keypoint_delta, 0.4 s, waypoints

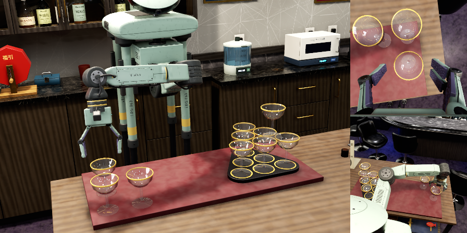R -265 546 1225, 4 97 -25, -99 0 -15, 101. Base. Camera 714, -2 33 94, 100 5 0

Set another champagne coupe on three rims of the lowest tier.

R501548499500499501500499501 B500500500
